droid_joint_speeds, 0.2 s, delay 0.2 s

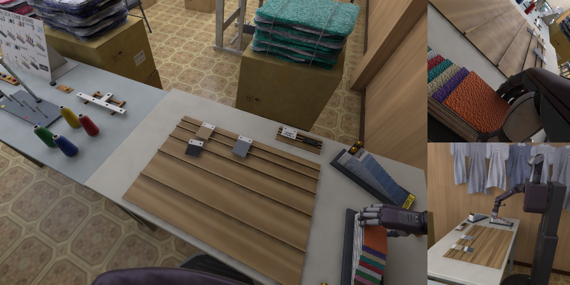R joints 45 79 -80 79 133 -54 -107, 360 -394 846, 4 -1 -100, 19 98 0, 54, tips 12 6 105, 18 72 105, 3 72 105, -10 72 102, -23 69 91. Torso joints 726. Base. Head 15 54. Camera 120 16 1437, 56 16 -81, 26 -96 0

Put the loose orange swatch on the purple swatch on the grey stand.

[0.09, 0.12, 0.04, 0.17, -0.08, -0.05, 0.16, 0.11, 0.001, -0.047, 0.000, 0.000, 0.051, -0.002, 0.000, 0.048, 0.001, 0.000, 0.047, 0.000, 0.000, 0.047, -0.010, 0.000, 0.000, 0.000, 0.00, 0.00, 0.00]
